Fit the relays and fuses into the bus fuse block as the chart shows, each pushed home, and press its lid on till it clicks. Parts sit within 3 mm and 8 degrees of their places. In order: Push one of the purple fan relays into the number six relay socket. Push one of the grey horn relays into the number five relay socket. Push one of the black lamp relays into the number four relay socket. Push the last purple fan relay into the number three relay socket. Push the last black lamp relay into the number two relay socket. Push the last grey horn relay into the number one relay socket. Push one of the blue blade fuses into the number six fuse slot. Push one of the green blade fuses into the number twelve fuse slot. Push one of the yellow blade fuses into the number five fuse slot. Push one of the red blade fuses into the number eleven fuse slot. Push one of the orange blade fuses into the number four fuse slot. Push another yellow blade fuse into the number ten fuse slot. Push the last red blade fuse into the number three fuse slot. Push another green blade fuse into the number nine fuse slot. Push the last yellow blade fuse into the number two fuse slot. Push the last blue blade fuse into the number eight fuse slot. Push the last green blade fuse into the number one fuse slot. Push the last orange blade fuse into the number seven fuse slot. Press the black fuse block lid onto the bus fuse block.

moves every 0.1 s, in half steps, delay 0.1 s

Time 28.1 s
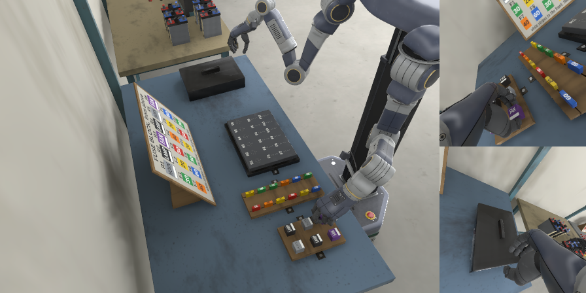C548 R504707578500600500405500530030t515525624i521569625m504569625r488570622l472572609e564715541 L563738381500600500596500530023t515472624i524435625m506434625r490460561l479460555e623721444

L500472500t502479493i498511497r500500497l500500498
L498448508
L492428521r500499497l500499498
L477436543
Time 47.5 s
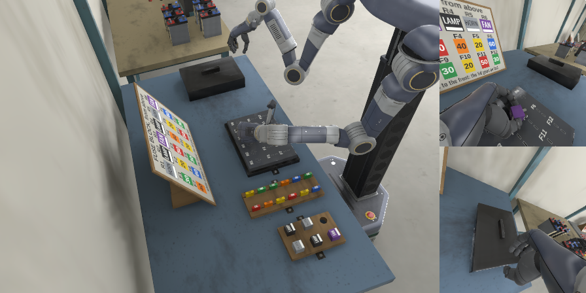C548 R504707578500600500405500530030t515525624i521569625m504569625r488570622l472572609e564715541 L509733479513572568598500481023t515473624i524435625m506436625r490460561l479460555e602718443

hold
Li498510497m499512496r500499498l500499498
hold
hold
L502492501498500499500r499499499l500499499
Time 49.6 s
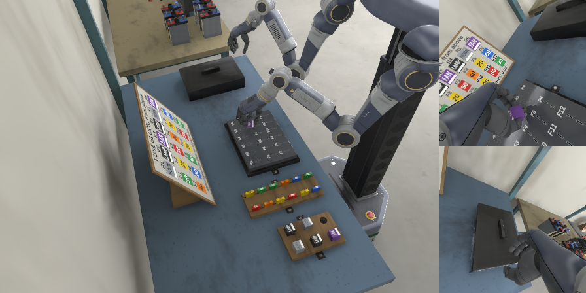C548 R504707578500600500405500530030t515525624i521569625m504569625r488570622l472572609e564715541 L510725481501599485599497486023t515473624i523435625m506436626r490458556l478458551e592714450

L504502514465498506500
L504504514465498504500
L504504514465498504500
L503508511465500506500
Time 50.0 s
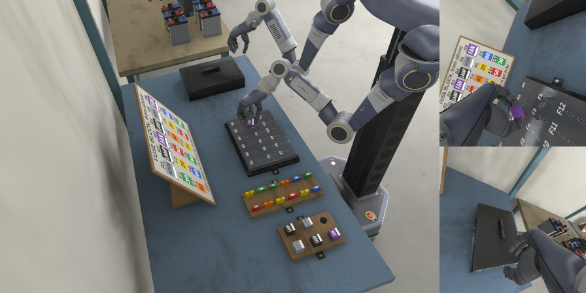C548 R504707578500600500405500530030t515525624i521569625m504569625r488570622l472572609e564715541 L510726483498591458599497488023t515473624i523435625m506436626r490458556l478458551e589711454

L503510509465500506500
L504512507465498506500
L504512507467498505500
L503514503476500503500
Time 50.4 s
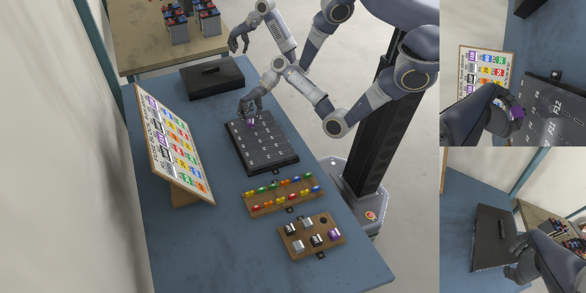C548 R504707578500600500405500530030t515525624i521569625m504569625r488570622l472572609e564715541 L510727484494576436599499490023t515473624i523435625m506436626r490458556l478458551e586709457

L502518501485500502500
L502512501493500502500
L502504501
hold
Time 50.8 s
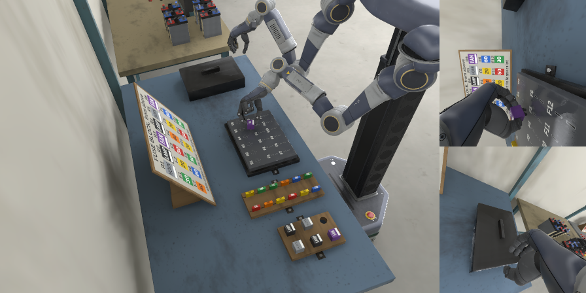C548 R504707578500600500405500530030t515525624i521569625m504569625r488570622l472572609e564715541 L510729484493569428599499490023t515473624i523435625m506436626r490458556l478458551e586709458

hold
L502504501499502498500
L502508501497504495500
L502508501497502495500
L502506499
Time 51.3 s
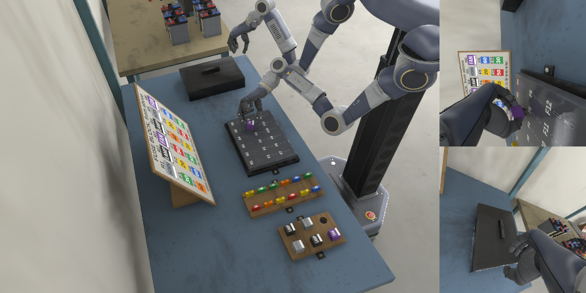C548 R504707578500600500405500530030t515525624i521569625m504569625r488570622l472572609e564715541 L510730484494569428599497488023t515473624i523435625m506436626r490458556l478458551e586709458

L502506499
L502506499
hold
hold
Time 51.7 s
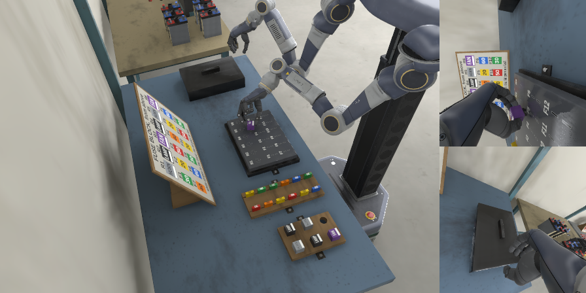C548 R504707578500600500405500530030t515525624i521569625m504569625r488570622l472572609e564715541 L510731484494568427599496488023t515473624i523435625m506436626r490458556l478458551e586709458

Lt500489498i499505499m500506498
L502502499t501500500i501500500m500501500
Lt500501500i500498500m500498500
Lt500502500i500497500m500497500
Lt500503500i500496500m500496500
L502500499t500507500i500492500m500491500r500501502l500501501
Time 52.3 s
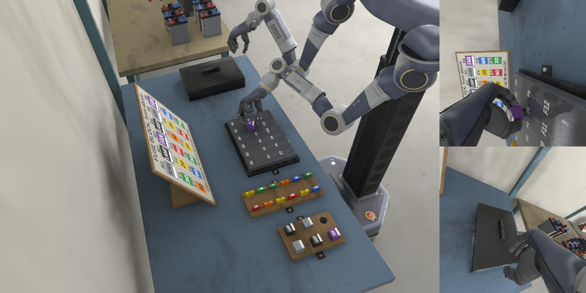C548 R504707578500600500405500530030t515525624i521569625m504569625r488570622l472572609e564715541 L511731484494568427599496489028t515476625i523433625m506434626r490458556l478458551e586709458

L502492499506500500500t500505500r500503503l500502504
L501486498513500500500r500502506l500501503
L501484498521500500500r500501504l501501506
L501486496528500498500r500500503
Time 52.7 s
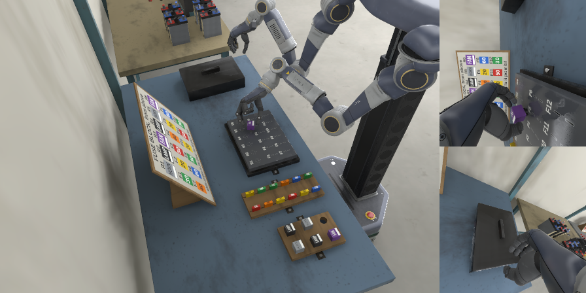C548 R504707578500600500405500530030t515525624i521569625m504569625r488570622l472572609e564715541 L510729484494573432599497488041t515481625i523426625m506425626r490460561l478460555e587709457

L502488494532498497500r500500502l501501504
L502488494534498498500r500500502
L502488494534498498500r500500502l500500501
L502490494534498498500r500500502
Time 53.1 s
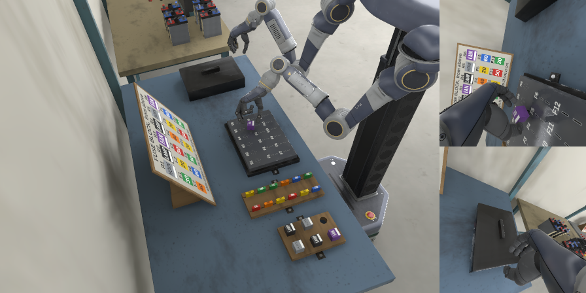C548 R504707578500600500405500530030t515525624i521569625m504569625r488570622l472572609e564715541 L510726484496588452599498488041t515482625i523425625m506425626r490460564l479461559e589711454

L502492494534498498500
L500490492532498499500
L503492490532500497500
L503492488534500498500t500499500m500501499
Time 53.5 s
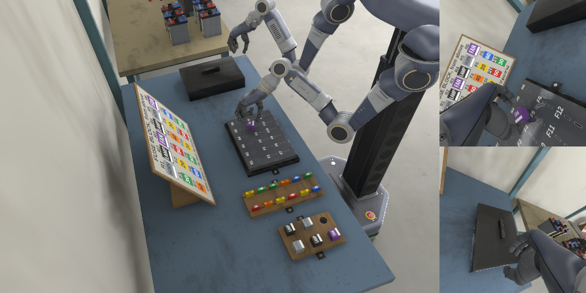C548 R504707578500600500405500530030t515525624i521569625m504569625r488570622l472572609e564715541 L510724484498597475599499489041t515482625i523425625m506425626r490460565l479461560e591713451

L503492488534498498500t500493499i500503500m500504499
L503494488530498498500t500497500m500502500
L502498492519498499500t501492498i500504499m500504499l500500499
Lt500501500i500501500m501500500l501500500
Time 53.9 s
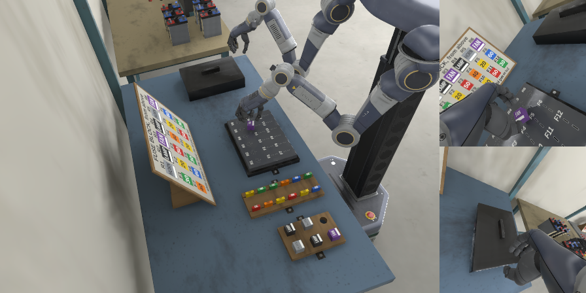C548 R504707578500600500405500530030t515525624i521569625m504569625r488570622l472572609e564715541 L511723482500600499599500490035t515477624i523428625m506428625r490460565l479461560e594715449

Li500499500
hold
L502504499
L502516499500502500500
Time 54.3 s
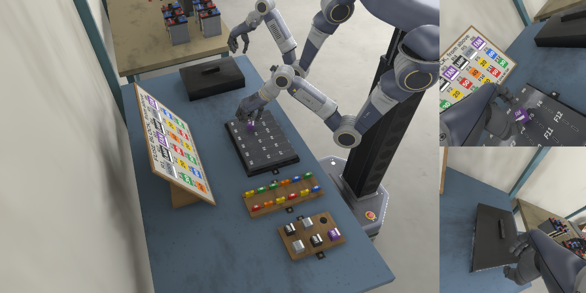C548 R504707578500600500405500530030t515525624i521569625m504569625r488570622l472572609e564715541 L511723482500600500600500490035t515478624i523428625m507428625r490460566l479461559e594715449

L503528497t500496500i500503500m500504500
L502532499i500504500
L502530499t500496500i500504500m500505500
L502518501t500496500i500504500m500505500
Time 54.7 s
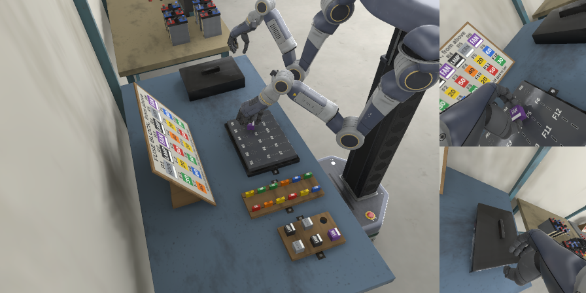C548 R504707578500600500405500530030t515525624i521569625m504569625r488570622l472572609e564715541 L511729482500600500599500489028t515474624i523431625m507432625r490460566l479461559e597716448

Li500504500m500505500
Lt500501500i500504500m500499500
L502504499t500496499i500501500m499502499
Lt501487497i499504499m499506498r500499498l500500498
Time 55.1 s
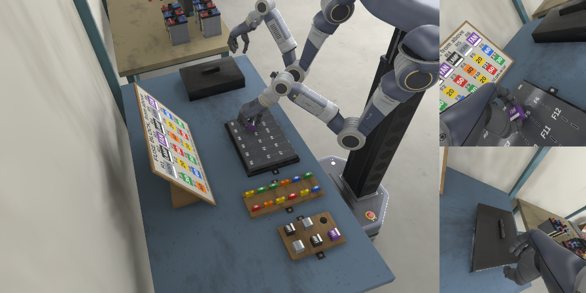C548 R504707578500600500405500530030t515525624i521569625m504569625r488570622l472572609e564715541 L511730482500600500599500489026t515475624i524434625m507434625r490460566l479461559e598716448

Lt502479494i499507498m499510497r500500497
Lt502479493i499509497m500510496r500500497l500500497
Lt502479494i499510497m500511496r500500497
L502500501r500500497l501500498
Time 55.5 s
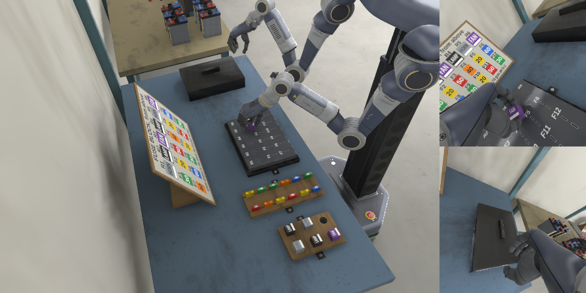C548 R504707578500600500405500530030t515525624i521569625m504569625r488570622l472572609e564715541 L511730482500600500599500489023t515472624i523434625m507435625r490460562l479461556e598716448

L502486501r500500497l501499498
L499470502500496500500r500500497l500499498
L488468513500484500500
L478474525499474502500r500499498l500500498
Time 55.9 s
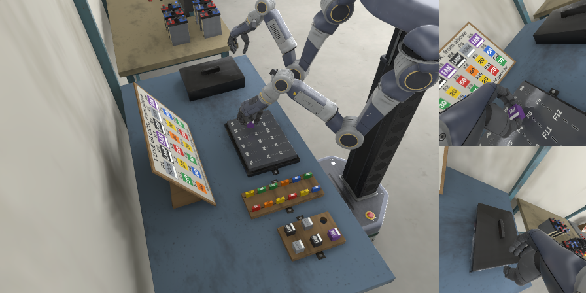C548 R504707578500600500405500530030t515525624i521569625m504569625r488570622l472572609e564715541 L510725483500600500600500495023t515472624i523434625m507435625r490460559l479460554e594715450

L471488533499470502500
L466498536499468502500t501480494r500499498l500499498
L465504535499468502500
L467508534499470502500
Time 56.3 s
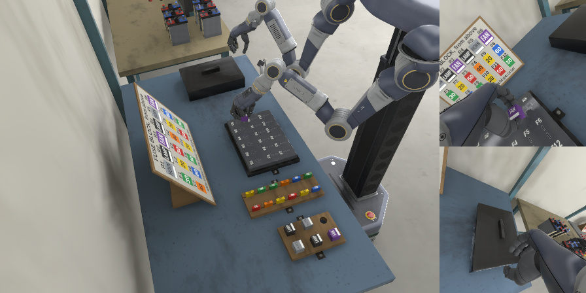C548 R504707578500600500405500530030t515525624i521569625m504569625r488570622l472572609e564715541 L502724490500600499598501518023t515472624i523434625m507435625r491459557l478459552e586709456

L478520525500482500500r499499499l500499499
L490528514500494500500
L499522504501498502500
hold
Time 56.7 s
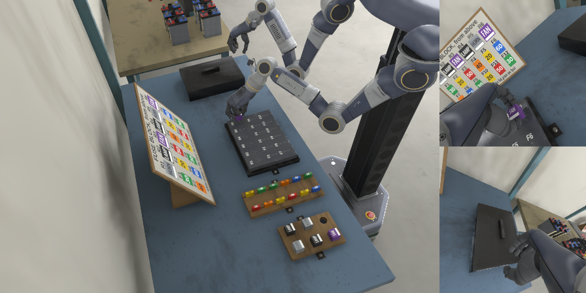C548 R504707578500600500405500530030t515525624i521569625m504569625r488570622l472572609e564715541 L499728494499600499596501527023t515472624i523434625m507435625r490458556l478458551e584707459

hold
hold
L501504498
L501506498
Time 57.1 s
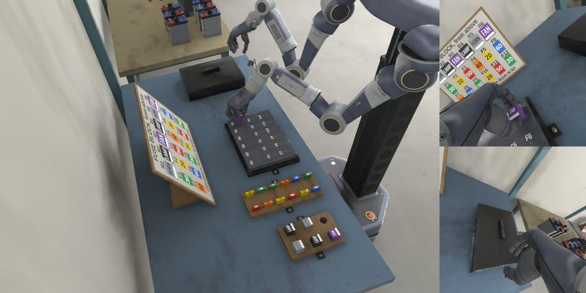C548 R504707578500600500405500530030t515525624i521569625m504569625r488570622l472572609e564715541 L498729494499600500596501527023t515472624i523434625m507435625r490458556l478458551e584707459

L502508499
L502510501
L502512501
L502510501
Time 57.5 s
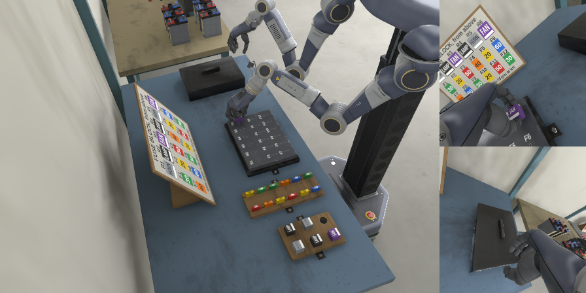C548 R504707578500600500405500530030t515525624i521569625m504569625r488570622l472572609e564715541 L498730494499600500596501527023t515472624i523434625m507435625r490458556l478458551e585708459

L502508499
hold
hold
L502514499498500499500
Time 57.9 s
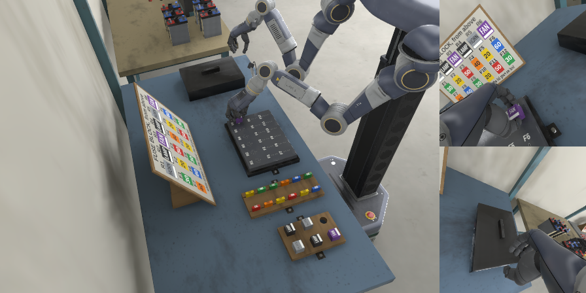C548 R504707578500600500405500530030t515525624i521569625m504569625r488570622l472572609e564715541 L498731494499600500596501527023t515472624i523434625m507435625r490458556l478458551e585708459

L502522501
L502526499499500498500
L503528497
L503526497
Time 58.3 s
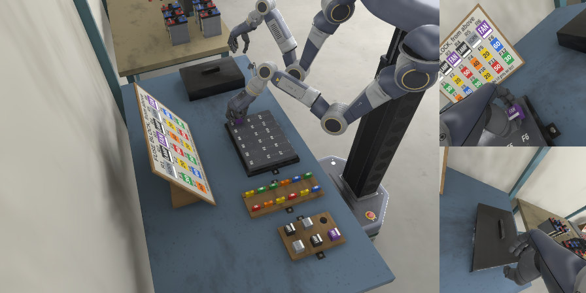C548 R505707578500600500405500530030t515525624i521569625m504569625r488570622l472572609e564715541 L498732494499600499596502527022t515472624i523434625m507435625r490458556l478458551e585708459

L502522499
hold
hold
L502510499t501489498i499505499m500505499r500499500
L502502499t501500500i500501500m500501500r500500499
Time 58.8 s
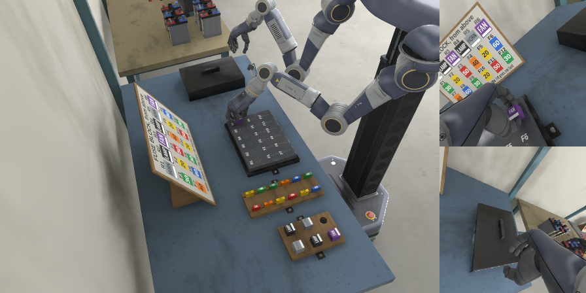C548 R504707578500600500405500530030t515525624i521569625m504569625r488570622l472572609e564715541 L498733494499600499596501527023t515472624i523434625m507435625r490458556l478458551e585708459

L502498501t500502500i500499500m500499500r500501500
L502492499t500502500i500497500m500497500r500501500
L504470495t500503500i500496500m500496500
L506450485t500503500i500496500r500499500
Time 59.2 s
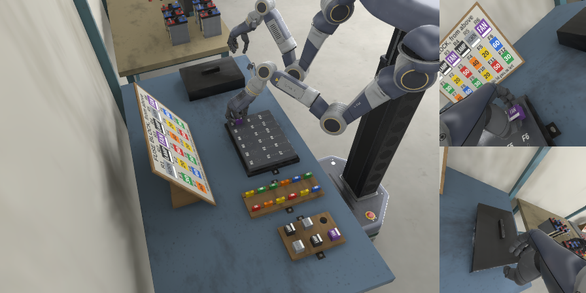C548 R504707578500600500405500530030t515525624i521569625m504569625r488570622l472572609e564715541 L498730494500600499596501527029t515475624i523431625m507432625r490459556l478458551e584707459

L517460451t500503500i500498500m500497500r500500503l500501502
L525480416i500499500r500501504l500501503
L530494398500498500500i500499500m500498500r500501507l501502506
L531500396l500501504
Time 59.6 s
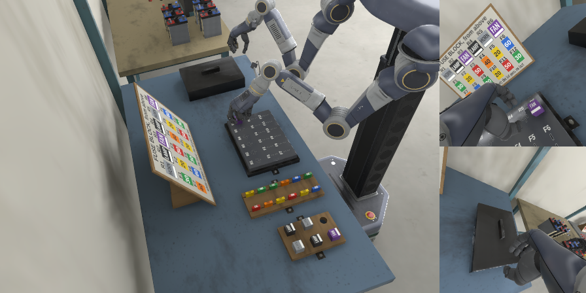C548 R504707578500600500405500530030t515525624i521569625m504569625r488570622l472572609e564715541 L503724478499600499596501528034t515478624i523429625m507428625r490460560l478460554e589711453

L531502396r500501503l500500503
L531502396r500500502l500500502
L531502396r500500502
L532502399r500500502
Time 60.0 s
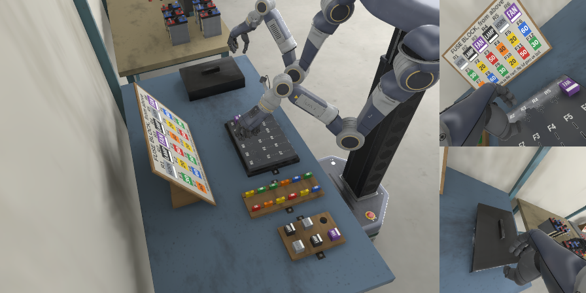C548 R504707578500600500405500530030t515525624i521569625m504569625r488570622l472572609e564715541 L509724456499600499596501528035t515478624i523428625m507428625r490460564l478460558e598716445

L530500398r500500502l501500501
L530500398
L531502396l500501501
L531502396l500501501
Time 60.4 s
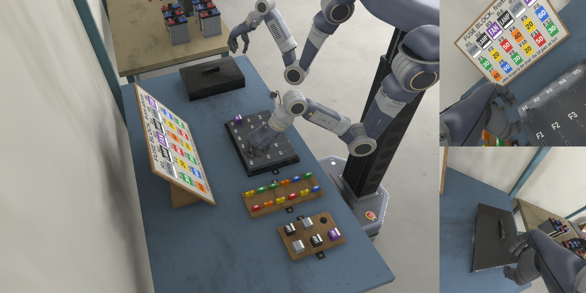C548 R504707578500600500405500530030t515525624i521569625m504569625r488570622l472572609e564715541 L516724433499600499596501528035t515478624i523428625m507428625r490460566l479460559e604719441

L532502399501498498500
L530500398
L530502398
L531502396
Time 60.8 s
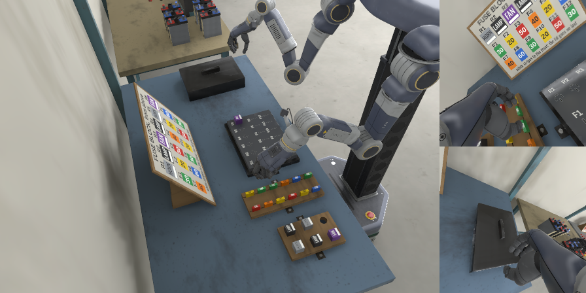C548 R504707578500600500405500530030t515525624i521569625m504569625r488570622l472572609e564715541 L523724411500600500596500528035t515478624i523428625m507428625r490460566l479461560e605719438

L531502396
L530500398
L530500398
L530502398
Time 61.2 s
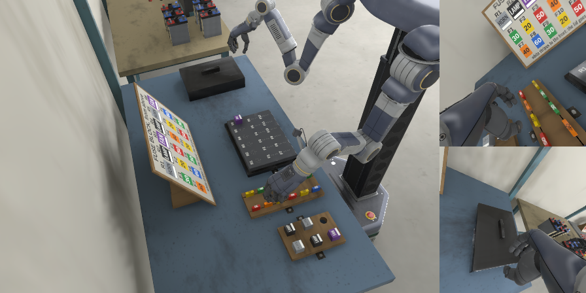C548 R504707578500600500405500530030t515525624i521569625m504569625r488570622l472572609e564715541 L529724388500600500596500528035t515478624i523428625m507428625r490460566l479461560e602718433

L532502399500498500500
L532502399
L530508400e473482463
L527518410
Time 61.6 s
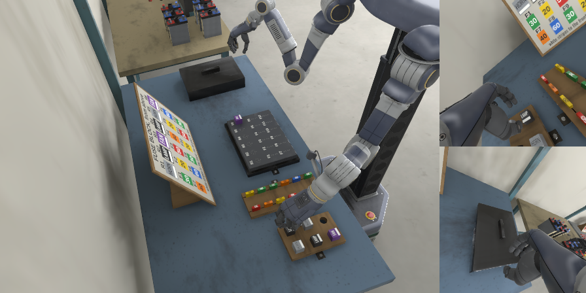C548 R504707578500600500405500530030t515525624i521569625m504569625r488570622l472572609e564715541 L536724366500600500596500529035t515478624i523428625m507428625r490460566l479461560e597714424

L520532441
L510540472
L505528491
hold
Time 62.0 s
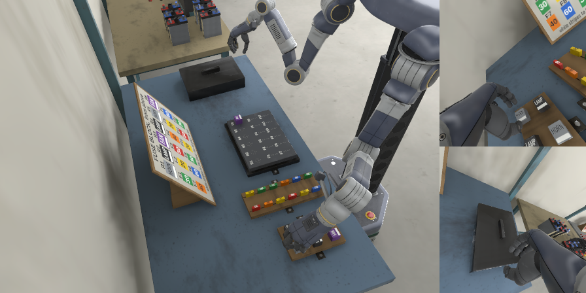C548 R504707578500600500405500530030t515525624i521569625m504569625r488570622l472572609e564715541 L538731357500600500596500529035t515478624i523428625m507428625r490460566l479461560e597713422

hold
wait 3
L501500502
hold
hold
